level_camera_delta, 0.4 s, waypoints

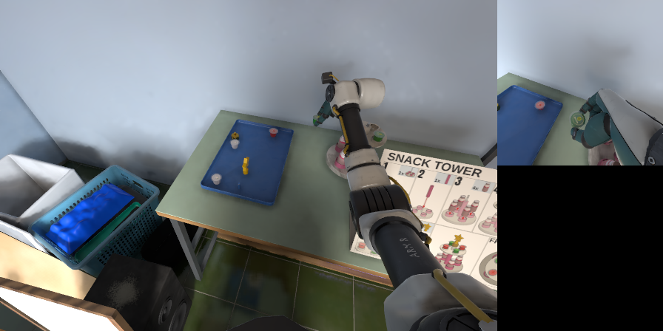R 245 484 677, -39 91 12, 30 0 95, 12, tips 15 28 124, 15 66 125, 6 45 63, -10 43 56, -22 42 51. Base. Head -20 43. Camera 656, 1 73 69, 100 -1 0

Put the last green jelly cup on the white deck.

R600480500500499500488t502510498i502490498m500500500r500500500l501499500 B500500500
